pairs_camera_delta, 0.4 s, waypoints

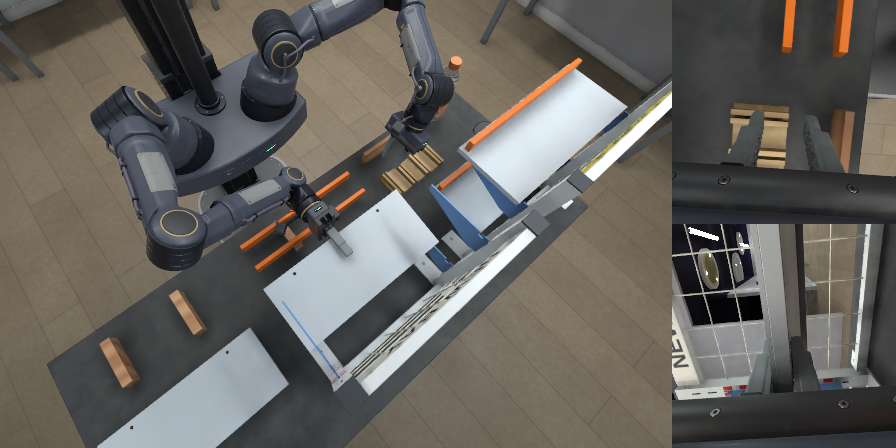R 24 65 762, 63 74 -26, -4 36 93, 12. L 158 -186 928, -30 54 78, -63 -73 26, 36. Base. Camera 912, 4 -37 -93

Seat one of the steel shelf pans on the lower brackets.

R: position x=+27 y=+22 z=-6 rotation rx=-0.5 ry=+0.4 rz=-0.3 grip=-12 | L: position x=+0 y=+0 z=+0
